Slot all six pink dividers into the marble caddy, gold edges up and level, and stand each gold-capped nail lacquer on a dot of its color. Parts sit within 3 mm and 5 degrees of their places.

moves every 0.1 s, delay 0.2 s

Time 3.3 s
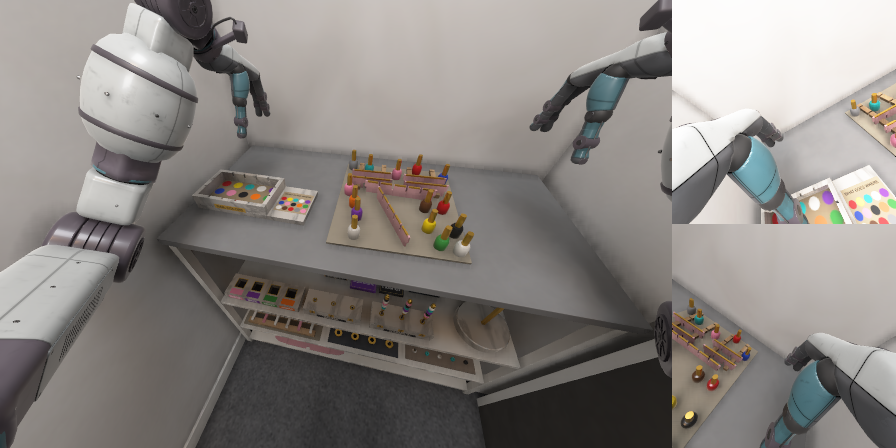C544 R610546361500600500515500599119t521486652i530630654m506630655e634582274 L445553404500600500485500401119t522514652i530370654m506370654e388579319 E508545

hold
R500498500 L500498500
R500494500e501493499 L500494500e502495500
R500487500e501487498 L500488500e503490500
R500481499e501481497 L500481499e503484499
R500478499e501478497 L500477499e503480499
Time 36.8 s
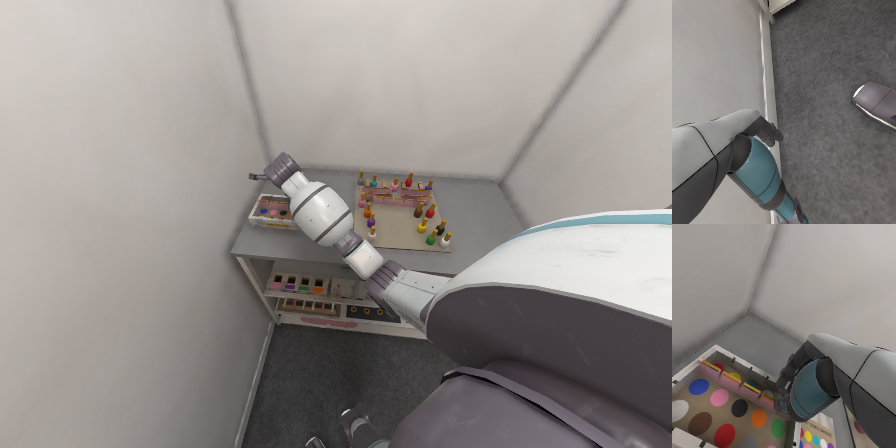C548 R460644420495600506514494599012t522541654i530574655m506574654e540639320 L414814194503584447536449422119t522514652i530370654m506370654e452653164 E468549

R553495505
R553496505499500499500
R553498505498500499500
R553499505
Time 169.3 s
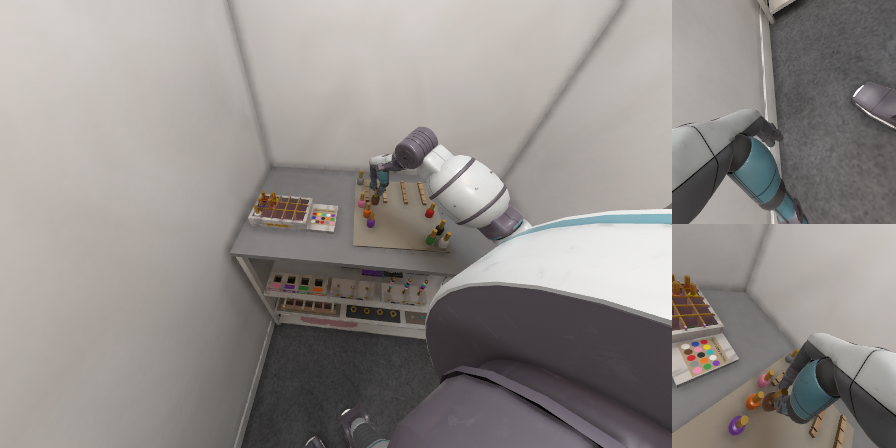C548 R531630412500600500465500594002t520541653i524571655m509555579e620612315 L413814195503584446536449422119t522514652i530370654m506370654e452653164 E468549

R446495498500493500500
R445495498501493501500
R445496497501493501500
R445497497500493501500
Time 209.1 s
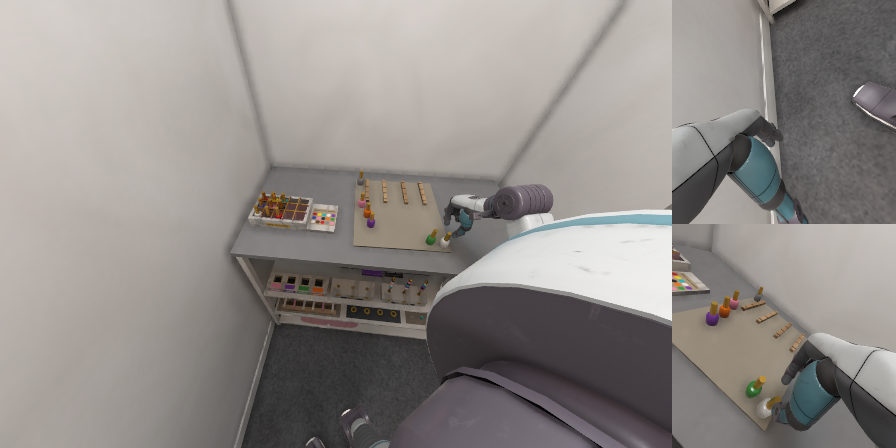C548 R599643375499600499488500599019t521531653i523585655m509554593e614638249 L413814194503584447536449422119t522514652i530370654m506370654e452653163 E468549

hold
R500501500t500501500i500499500
R500509499t500504500i500495500
R501517499
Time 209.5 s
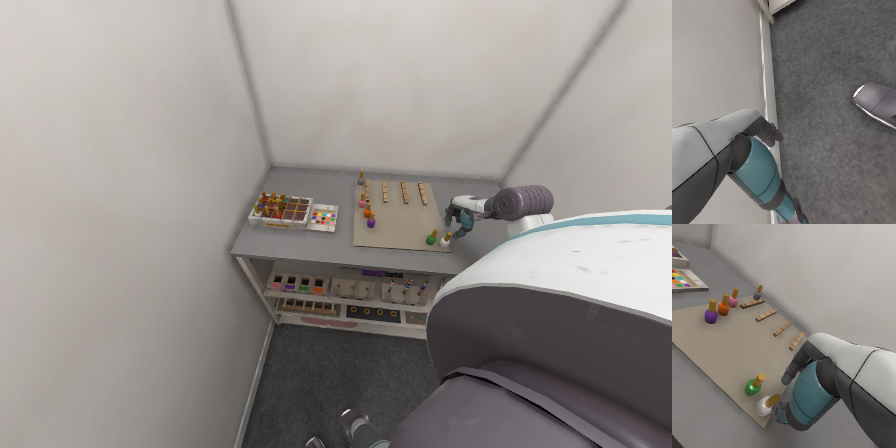C548 R599644375499600499488500599018t521531653i523585655m509554593e614638249 L413814194503584447536449422119t522514652i530370654m506370654e452653163 E468549

R500517499t500504500i500495500
R500511499t500503500i501495500
R500506500t500503500i501495500
R500503500t500503500i501495500
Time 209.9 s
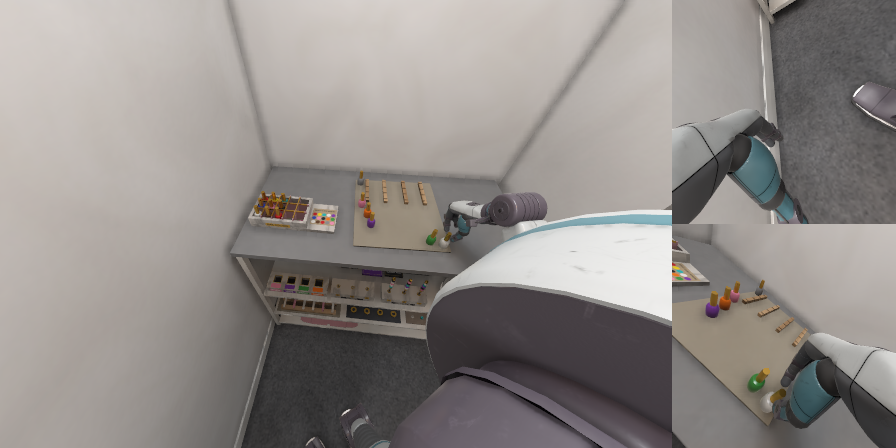C548 R599650375499600499488501599011t522536653i523579655m509554593e613639246 L414814194503584447536449422119t522514652i530370654m506370654e452653163 E468549

R500502500t499503500i500495500
Rt499504500i500495500
Ri500495500
Rt500501500i500499500
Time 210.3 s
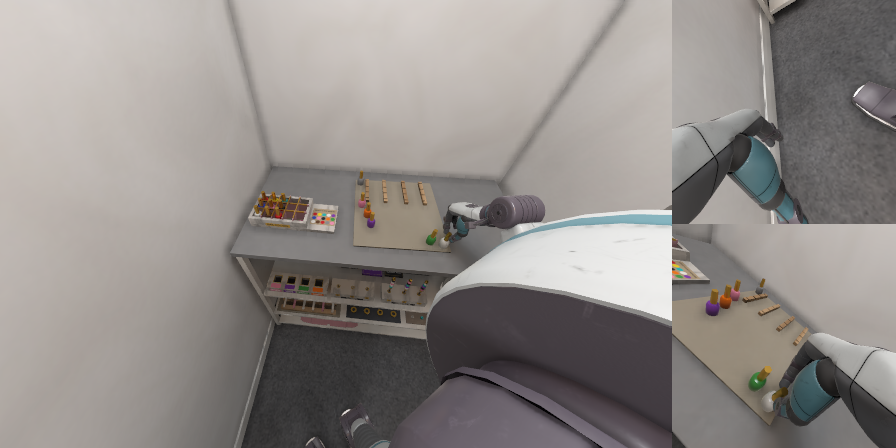C548 R599651375499600499488500599005t521539653i524574655m509554593e612639246 L414814194503584447536449422119t522514652i530370654m506370654e452653163 E468549

R500499500t501504499i501495498m500500499
R500497500t501509498i501491497m500500497
R500493500t501512496i502487495m500499496
R500489500i502488496m500500496
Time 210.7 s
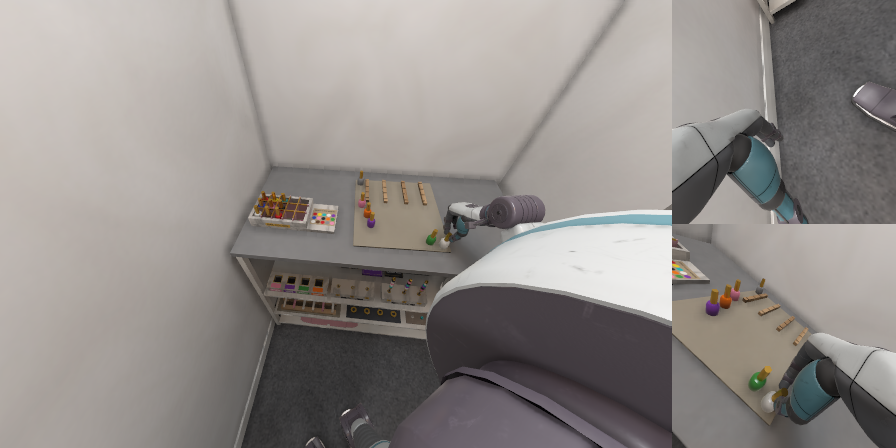C548 R599650375500600499488501599003t521540653i524572655m509554592e612639246 L414814194503584446536449422119t522514652i530370654m506370654e452653163 E468549

R500482500t501513496i502487496m500500496
R499473501m500500496e505498511
R496463502500499500500i502488496m500500496
R490457504m500500496
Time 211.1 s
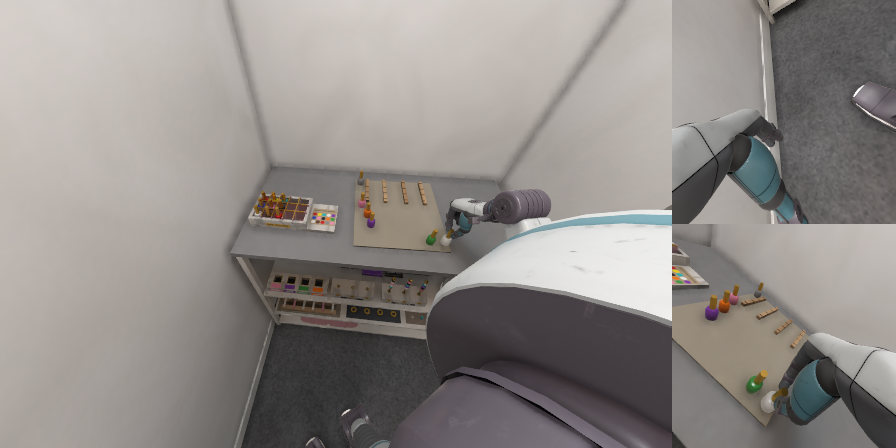C548 R599643375499600500488500599002t521540653i524571655m509554586e614638249 L413814194503584447536449422119t522514652i530370654m506370654e452653164 E468549

R476463508500498500500
R461475513500496500500m500500496
R452484517500495500500
R449489518500494500500
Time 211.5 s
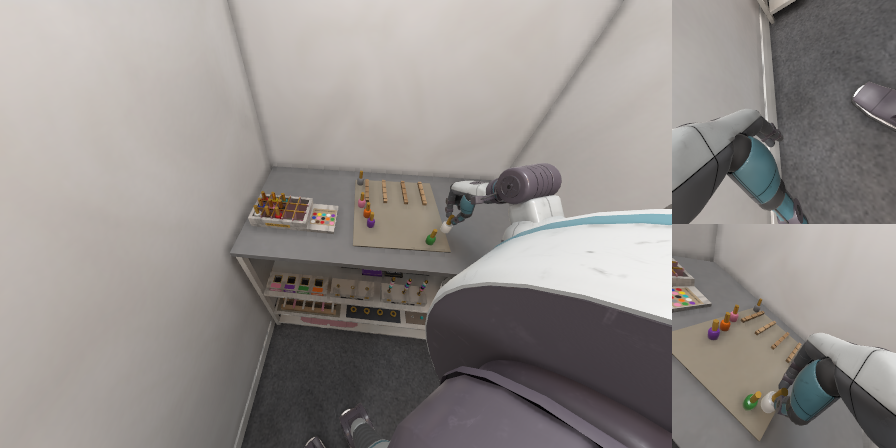C548 R589628379500600500485500599002t521540653i524571655m509554582e618635261 L413814195503584446536449422119t522514652i530370654m506370654e451653164 E468549

R449492518500494500500m500501498
R449494518500495501500
R449496517500495501500
R449497517501494501500e484501534
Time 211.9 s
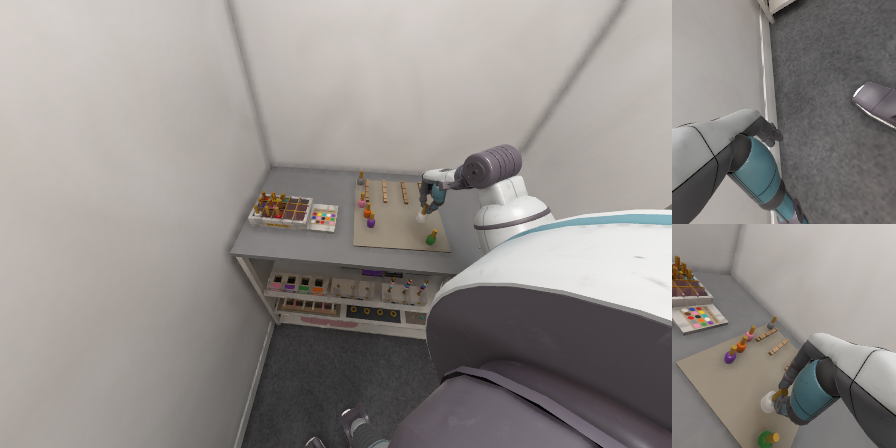C548 R568624386500600500477500597002t521540653i524571655m509555579e616634278 L413814194503584446536449422119t522514652i530370654m506370654e452653164 E468549

R449498517501494501500e481502534
R449499518501495501500
R449500518501495501500
R449500518501495501500
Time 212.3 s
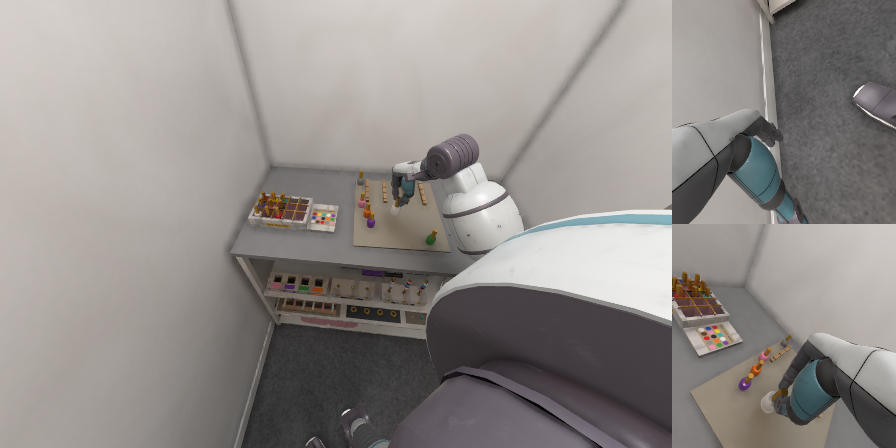C548 R547624394500600500470500595002t521540653i524571655m509555579e609634293 L414814194503584446536449422119t522514652i530370654m506370654e452653163 E468549

R449501517500494501500
R449502517501494501500
R449502518501495501500
R449503518501495501500
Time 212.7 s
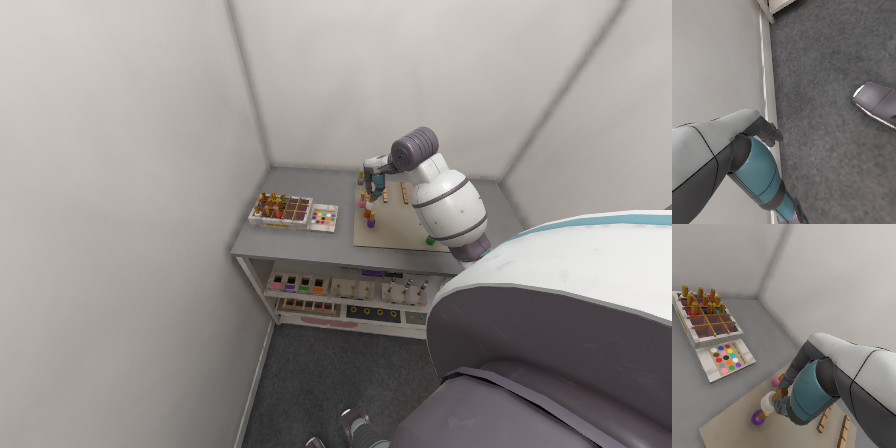C548 R525624401500600501462499592002t521540653i524571655m509555579e599633307 L414814194503584446536449422119t522514652i530370654m506370654e452653163 E468549

R449503518501494501500e463501524
R449504517501494501500
R449505517501495501500
R449506517500495501500
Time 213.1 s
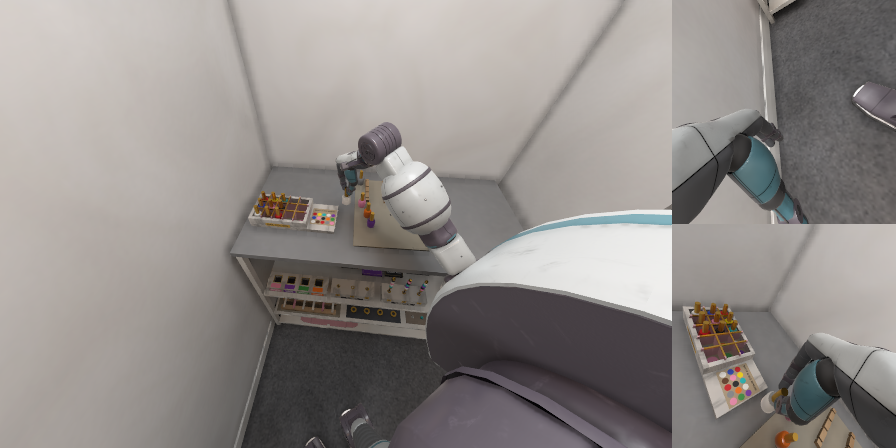C548 R503625409499600501455499589002t521540653i524571655m509555579e584633319 L413814195503584447536449422119t522514652i530370654m506370654e452653164 E468549

R449506517500495501500
R449506518501494501500
R449509517501494501500
R450510517501495501500
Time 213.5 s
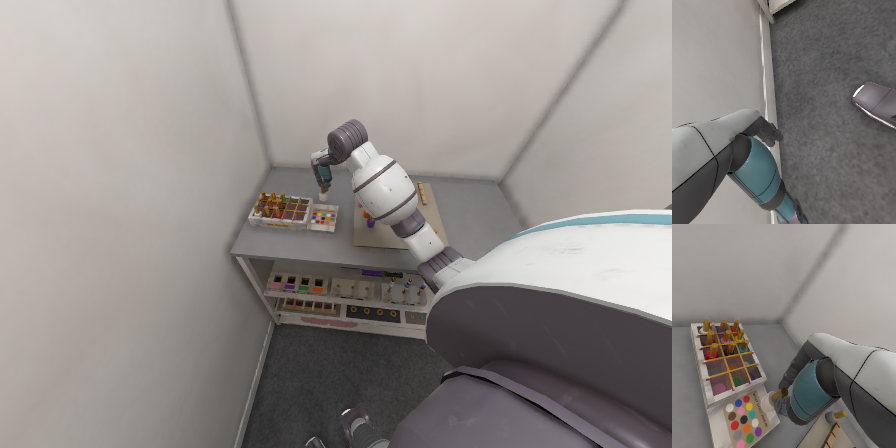C548 R482628417499600501448499585002t521540653i524571655m509555579e569631328 L413814195503584446536449422119t522514652i530370654m506370654e452653164 E468549

R452511517501495501500
R455513515501495501500
R466515512501496501500
R478514508
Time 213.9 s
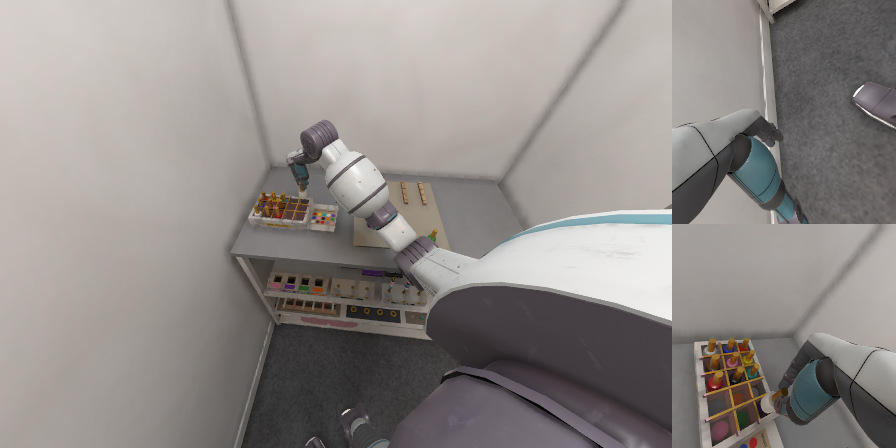C548 R461632424499600501442499581002t521540653i524571655m509555579e553628334 L413814195503584446536449422119t522514652i530370654m506370654e452653164 E468549

R490509503
hold
hold
R500500500
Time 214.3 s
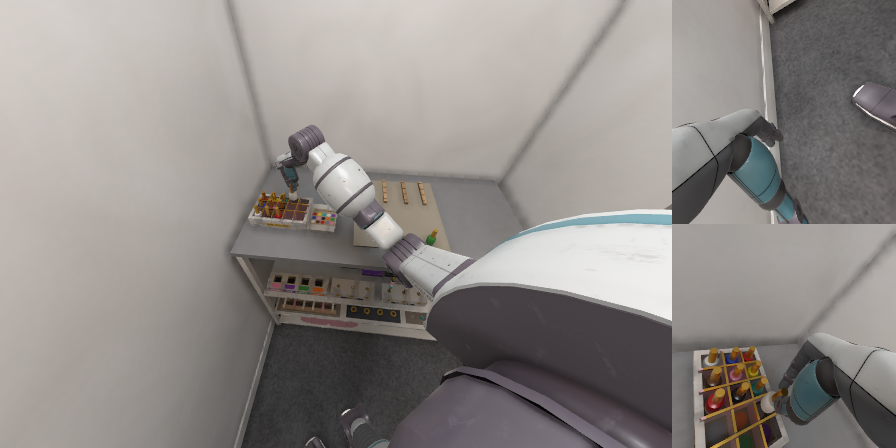C548 R455636426498600502440498580002t521540653i524571655m509555579e549628334 L413814195503584446536449422119t522514652i530370654m506370654e452653164 E468549

R500502500
R500508500
R500516500
R500522500
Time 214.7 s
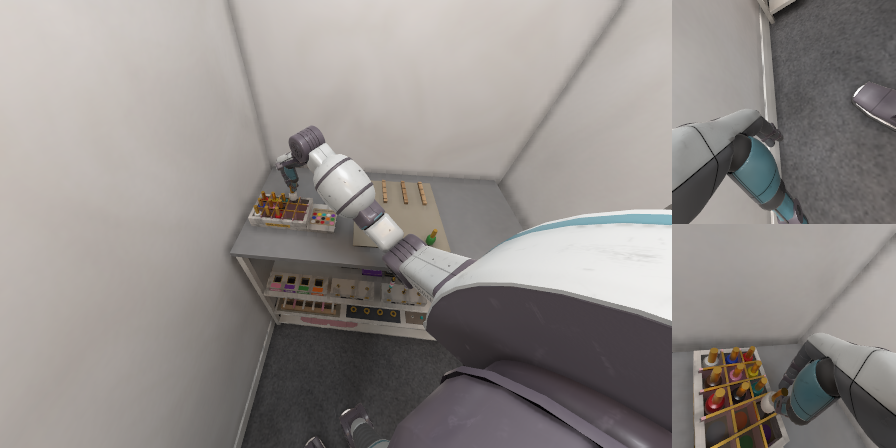C548 R455637426498600502440497580002t521540653i524571655m509555579e549629334 L413814195503584447536449422119t522514652i530370654m506370654e452653164 E468549

R500524500t502513497m500501500
R500520500
R500514500
R500508500
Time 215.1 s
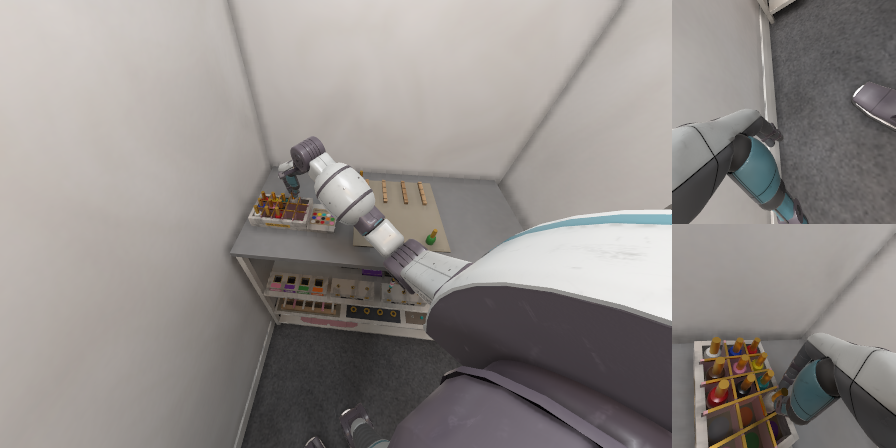C548 R455647426498600502440498580002t521541653i524571655m509556579e550631331 L413814194503584446536449422119t522514652i530370654m506370654e452653164 E468549

R500505499
hold
hold
hold
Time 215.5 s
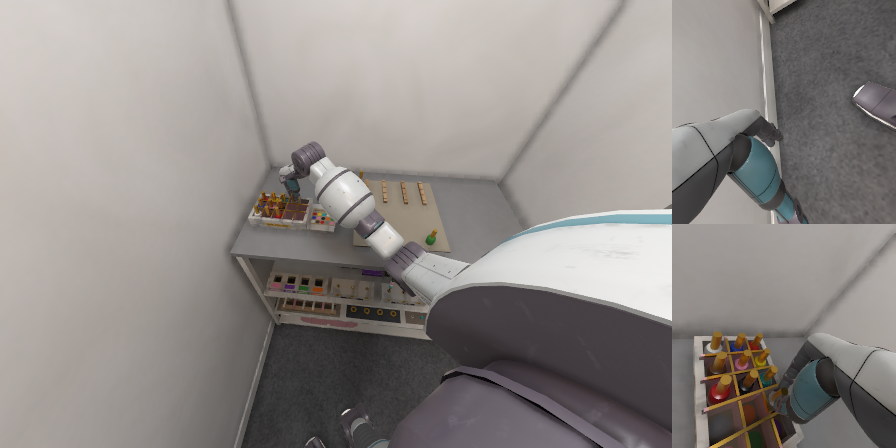C548 R455649426498600502440497580002t522541653i524571655m509556579e550632330 L413814195503584447536449422119t522514652i530370654m506370654e451653164 E468549

hold
Rt501509497i501491497
Rt500503499i500497499
Rt500499500i500501500
hold
Rt500499500
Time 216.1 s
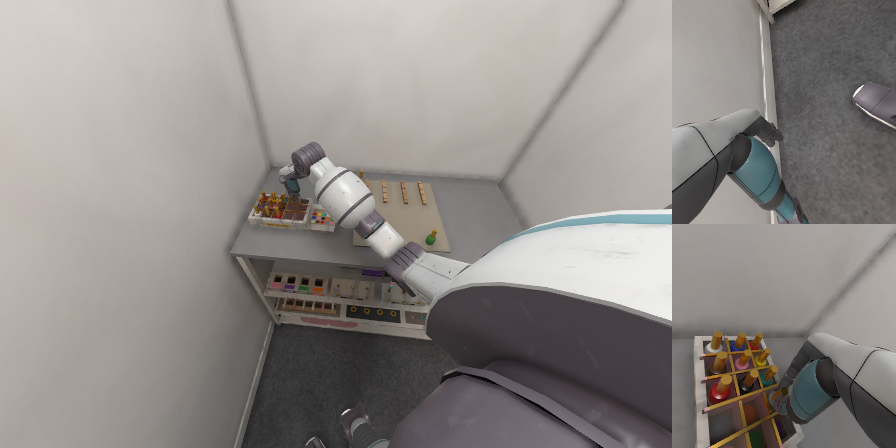C548 R455649426498600502440497580003t521541653i524572655m509556579e550632330 L413814195503584446536449422119t522514652i530370654m506370654e452653164 E468549

R500499500t500499500i500500499
R500495500t501497500i500503500
R500489500t501493500i499509500m500499503
R500482500t500490500i498512500m500498505
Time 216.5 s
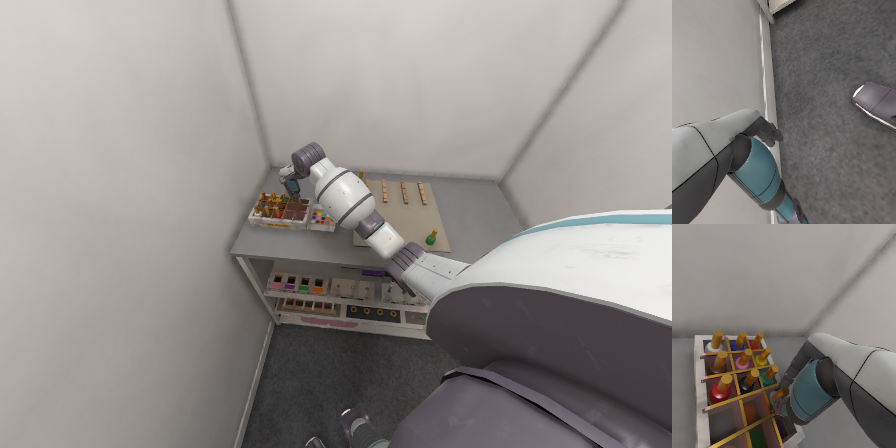C548 R455649426498600502440497580006t521539653i524574655m509556579e550632330 L413814194503584446536449422119t522514652i530370654m506370654e452653164 E468549

R502478500t500493500i499509500m500499510
R514481499499504499500t499498500i499504500
R529487496499509499500m500500504
R542493494499514500500t500501500m500500503
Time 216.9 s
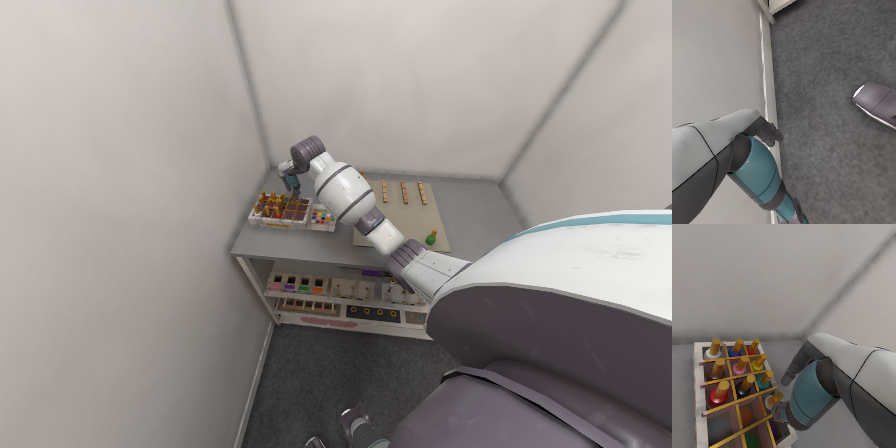C548 R456641426498600502441497580019t521530653i523585655m509554586e551630332 L413814195503584447536449422119t522514652i530370654m506370654e452653164 E468549

R549496493500516500500m500500503
R552498493500517500500
R552500492499517499500m499500503
R551502492499517499500
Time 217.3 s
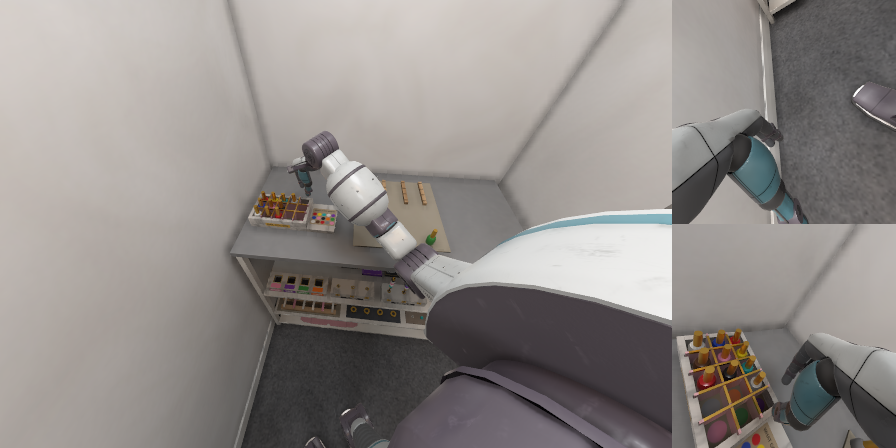C548 R474638423498600502458498591018t521531653i522585655m509554591e562634326 L413814195503584447536449422119t522514652i530370654m506370654e451653164 E468549

R552502493499517499500
R552502493499517499500
R552502493499517499500
R552504493499517499500
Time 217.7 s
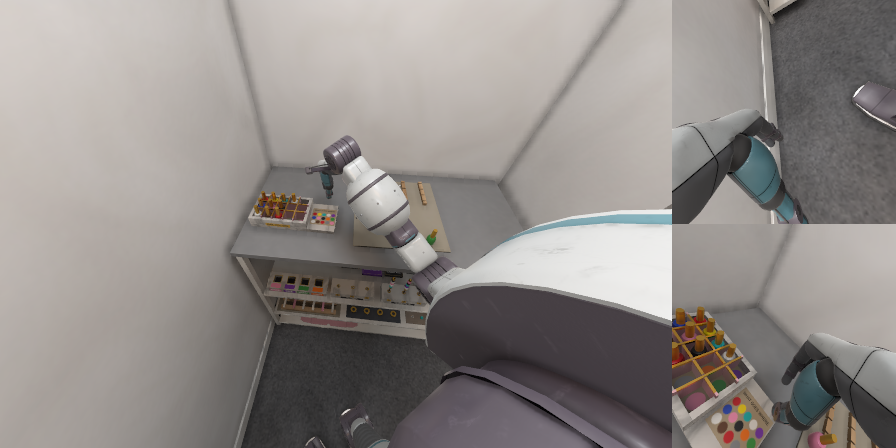C548 R496639420499600501482499598018t521531653i522585655m508554593e573637318 L413814195503584447536449422119t522514652i530370654m506370654e452653164 E468549

R552506493499518499500
R550507493499517499500
R546507493499515499500
R536508495500512499500
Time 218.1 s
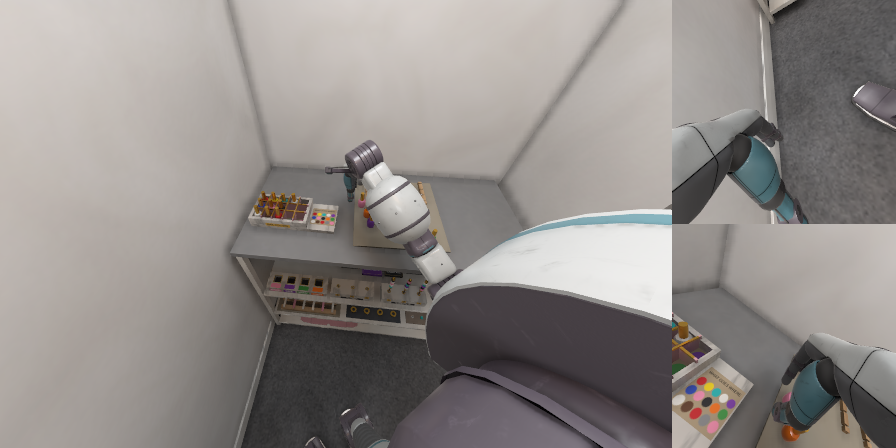C548 R518640417499600500507500600018t521531653i522585655m508554593e581640309 L413814195503584447536449422119t522514652i530370654m506370654e452653164 E468549

R525509496500508499500
R512507498500504499500
hold
hold
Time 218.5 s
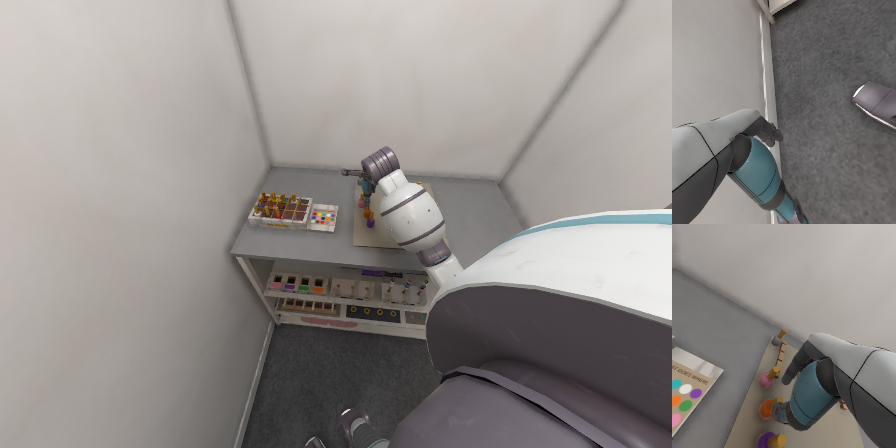C548 R532644414499600500522500598018t521531653i522585655m508554593e585641304 L413814195503584447536449422119t522514652i530370654m506370654e451653164 E468549

hold
R501508499t500501500i500498500
R501516498t500504500i501495500
R501517498
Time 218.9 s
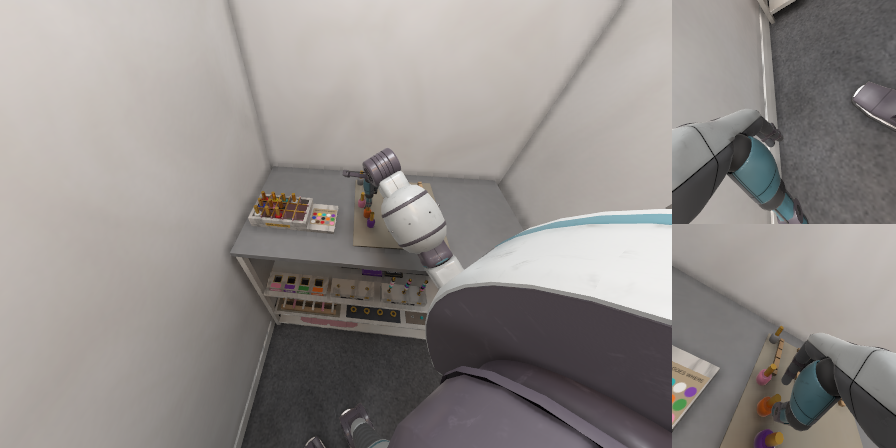C548 R532644414499600500522500597018t521531653i522585655m508554593e585641303 L413814195503584447536449422119t522514652i530370654m506370654e452653164 E468549

R500511500t500504500i501495500
R500507500t500503500i500495500
R500505500t500503500i500495500
Rt500503500i500495500
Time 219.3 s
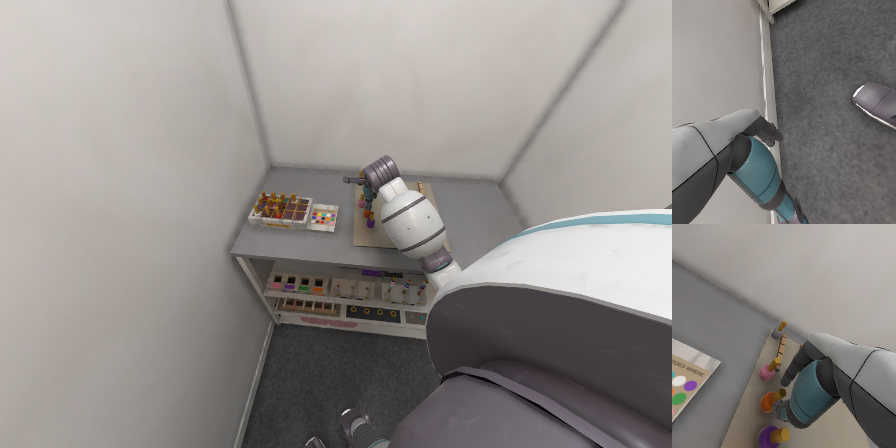C548 R532650414500600500522500597011t521535653i524580655m508554593e585643301 L413814195503584447536449422119t522514652i530370654m506370654e452653164 E468549

Rt500504500i501495500
Ri501495500
Rt500504500i501495500
R500499500t499500500i500499500
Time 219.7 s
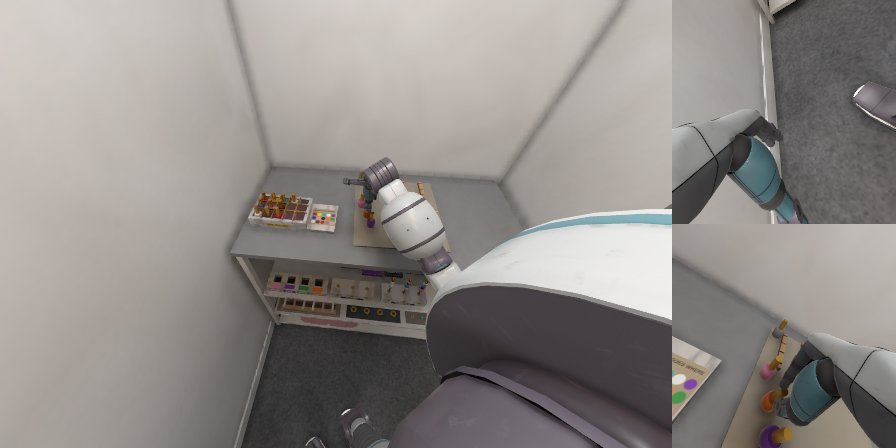C548 R532651414500600500522500597005t522539653i524574655m508554593e585643300 L413814195503584447536449422119t522514652i530370654m506370654e452653164 E468549

R500497500t500505499i500495498m500500498
R500494500t501510497i501490496m501499496
R499489500t502513496i502488495
R493485500500499500500i502489496m500500496
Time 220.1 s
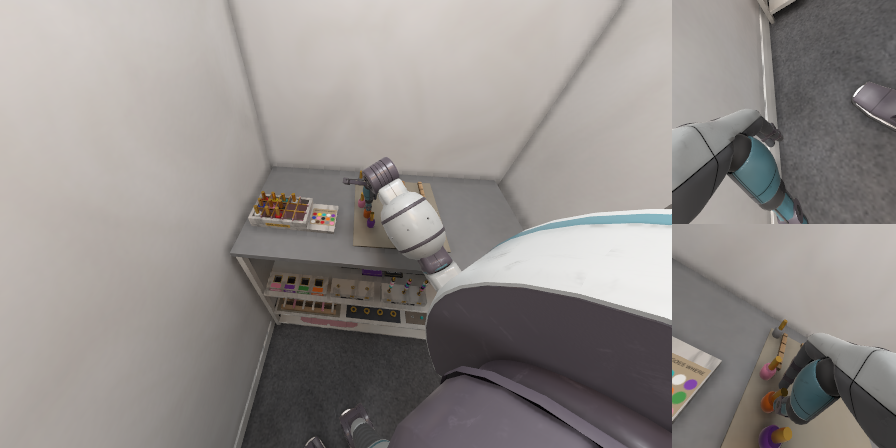C548 R532650414500600500522500597003t521540653i524572655m508554592e585642301 L413814195503584446536449422119t522514652i530370654m506370654e452653164 E468549

R483482500500496500500i502488496m500500496
R468481501500492500500t501512497m500500496
R456482501500488500500m500500496
R448485501500486500500m500500496
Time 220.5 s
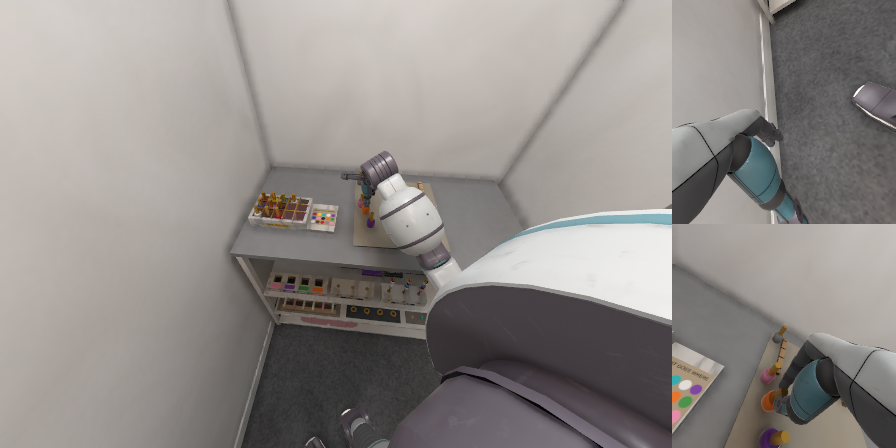C548 R527643414499600501519500598001t522541653i524572654m509554587e582641306 L413814195503584447536449422119t522514652i530370654m506370654e451653164 E468549

R445488501500486500500
R444490501500486500500m500500496
R444492501500486501500
R445494501501486501500
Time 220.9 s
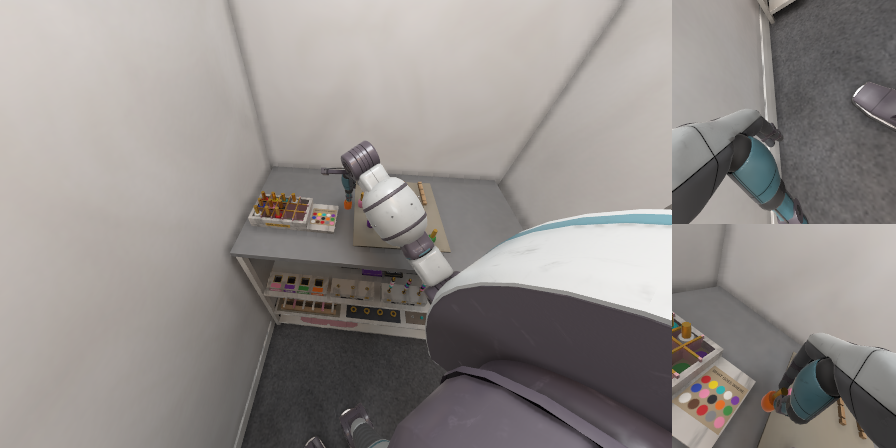C548 R505637415500600501499499600001t521541653i524572655m509554583e572639315 L413814195503584446536449422119t522514652i530370654m506370654e452653164 E468549

R445495501501485501500m500502498
R444496500501485501500
R444497501501486501500
R445499501500486501500
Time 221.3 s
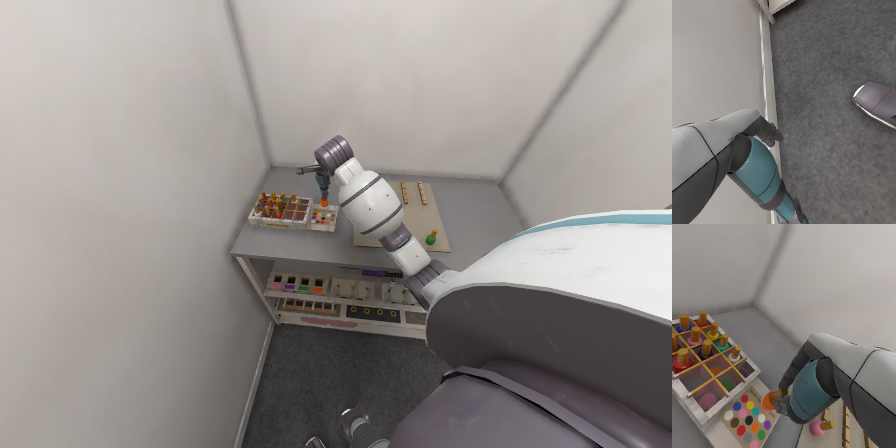C548 R482635415500600501478499598002t521541653i524572655m509555579e560637322 L413814195503584446536449422119t522514652i530370654m506370654e452653164 E468549

R449501501500487501500
R459504500501489501500
R472506500501492501500
R487505500
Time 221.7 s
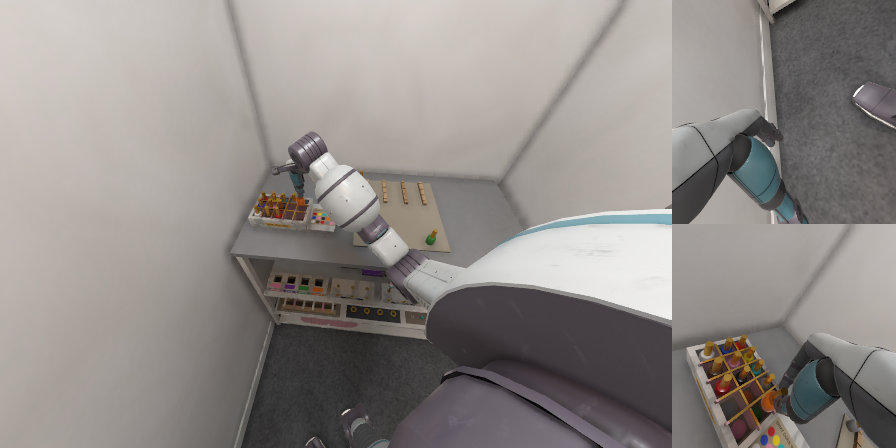C548 R459635416500600502459498591002t521541653i524572655m509556579e548634327 L413814195503584446536449422119t522514652i530370654m506370654e452653164 E468549

R496501500
hold
R501500500500500501500
hold
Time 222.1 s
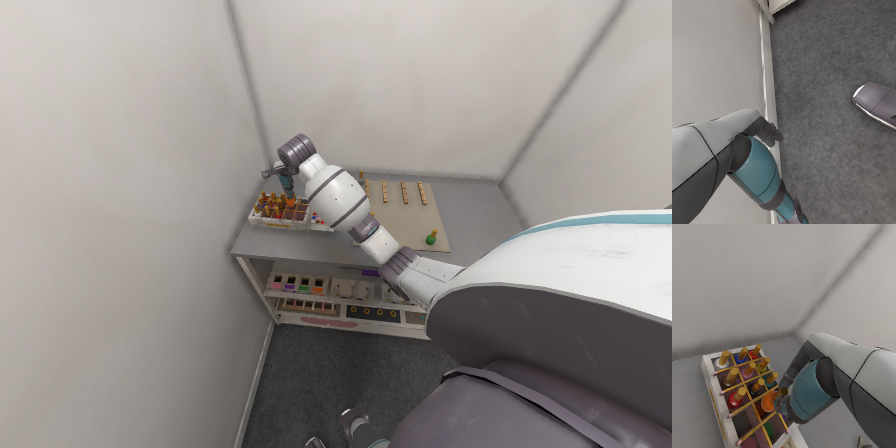C548 R454636416499600502455498589002t521541653i524572655m509556579e546634328 L413814195503584447536449422119t522514652i530370654m506370654e452653164 E468549

hold
R500502500499500500500
R500505499497500499500
R500509499e502500501
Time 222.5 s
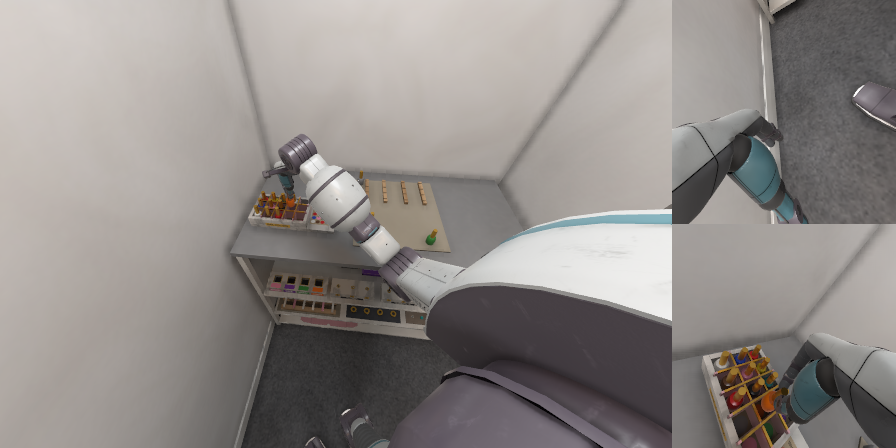C548 R454636416498600502455497589002t521541653i524572655m509556579e547634327 L413814195503584447536449422119t522514652i530370654m506370654e452653164 E468549

R500513500
R501520500
R500522500
R500520499
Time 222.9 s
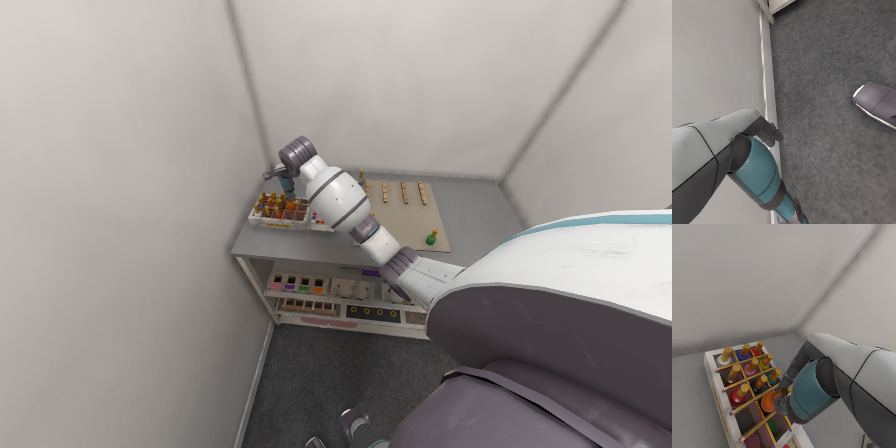C548 R454641415499600499455500589002t521541653i524572655m509556579e548635326 L414814194503584446536449422119t522514652i530370654m506370654e452653163 E468549

R500515500
R500508500
hold
R500501500
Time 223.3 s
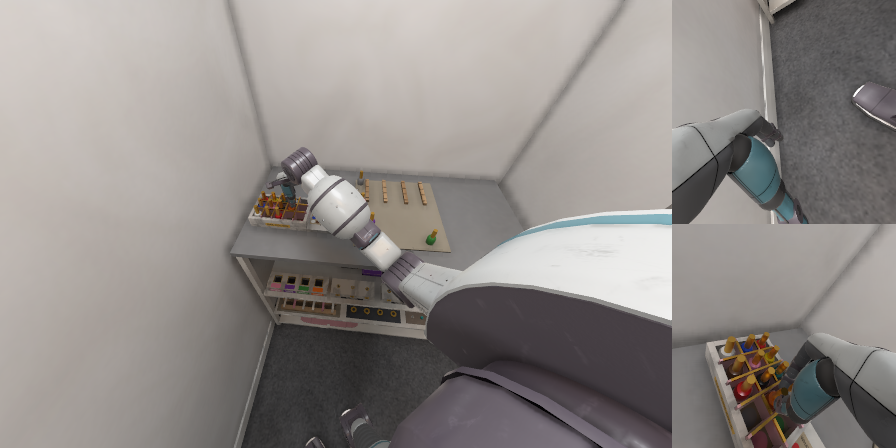C548 R454648415499600499455500589002t521541653i524572655m509556579e548636324 L413814194503584447536449422119t522514652i530370654m506370654e452653163 E468549

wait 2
Rt501509497i501491497
Rt500503499i500497499
Rt500499500i500501500
hold
Rt500499500
R500500500t500499500i500501500
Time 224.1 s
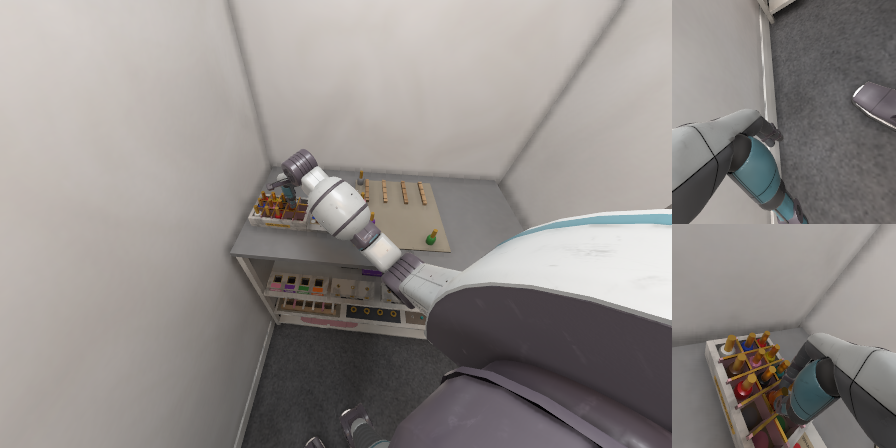C548 R454649415499600499455500589005t521540653i524573655m509556579e548636324 L414814194503584446536449422119t522514652i530370654m506370654e452653164 E468549

R500495500t500497500i499503500
R500490500t501493500i499509500m500499503
R500482500t501491500i499511500m500500505
R502477502t500494500i499508500m500499510
R513479509500502500500
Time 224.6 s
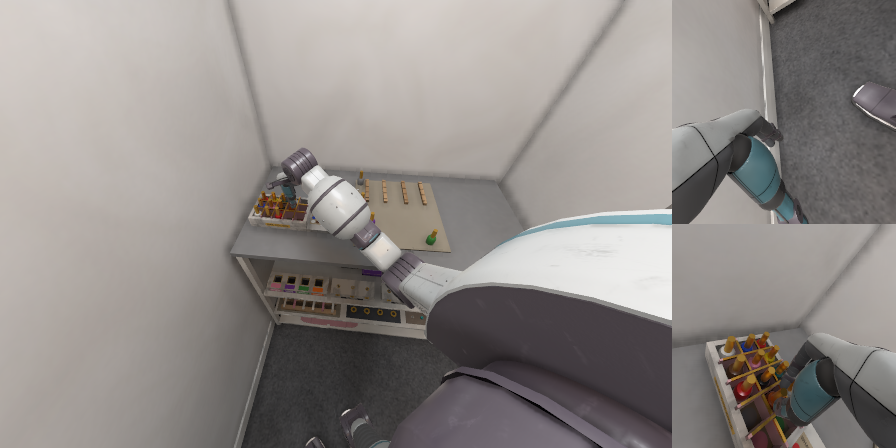C548 R454646415499600500455500589012t521535653i523579655m509555580e548636325 L413814194503584447536449422119t522514652i530370654m506370654e452653163 E468549

R525486518500504500500m500501505
R536492525499505500500m500500503
R542493530500505500500m500500503
R544495532500506500500
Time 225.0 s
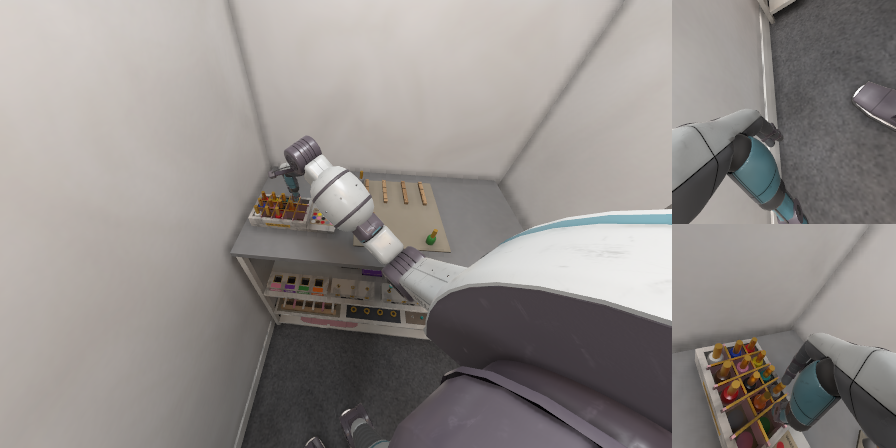C548 R461639420499600500458500591019t521531653i523585655m509555589e552633329 L414814194503584446536449422119t522514652i530370654m506370654e452653164 E468549

R544496531500506500500m500500502
R544497531500506500500m500500502
R545498532500506499500
R545499532500506499500
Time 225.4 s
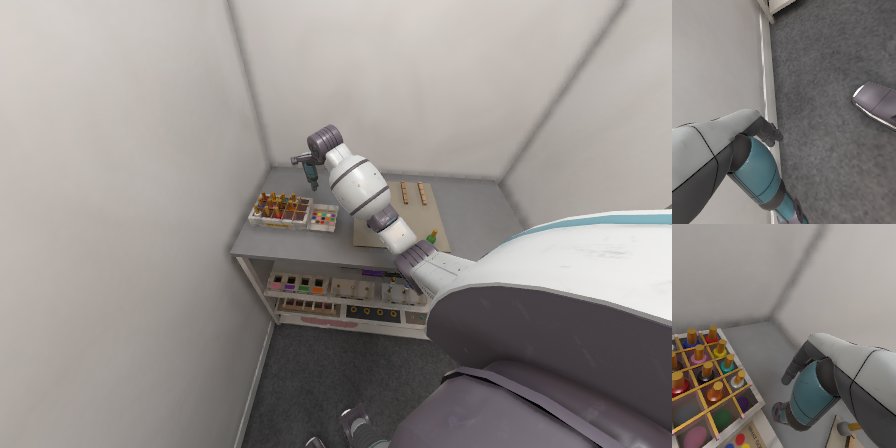C548 R480636433499600499466500594019t521531653i523585655m509554592e560629332 L413814194503584447536449422119t522514652i530370654m506370654e452653163 E468549

R545499532501506500500
R544501531501506500500
R544502531501506500500
R544503531501506500500
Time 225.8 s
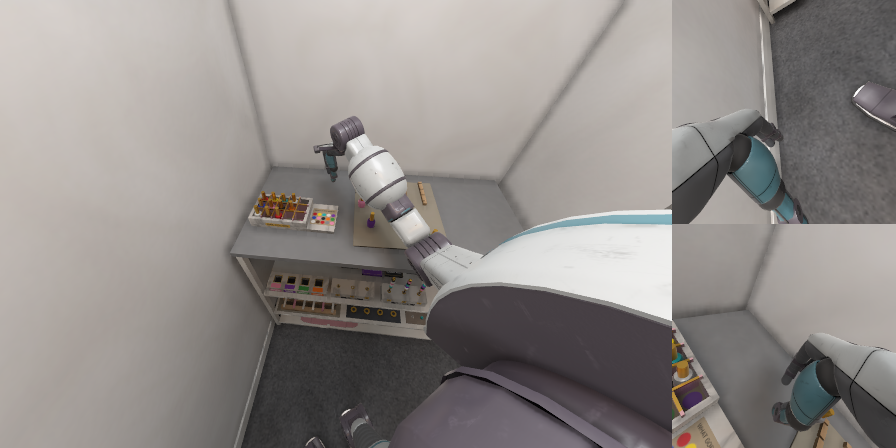C548 R499636447499600499474500597019t521531653i523585655m509554593e567625335 L413814194503584447536449422119t522514652i530370654m506370654e452653163 E468549

R544505531500506499500
R543508530500506499500
R540510528501506500500
R529514520501504500500
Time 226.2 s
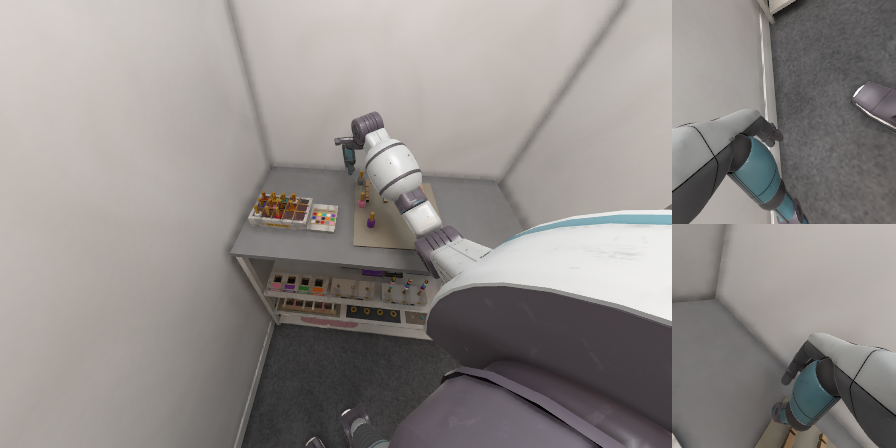C548 R518638460500600499483501598019t521531653i523585655m509554593e572620339 L413814194503584447536449422119t522514652i530370654m506370654e452653164 E468549

R519514513501503499500
R508510506
hold
hold
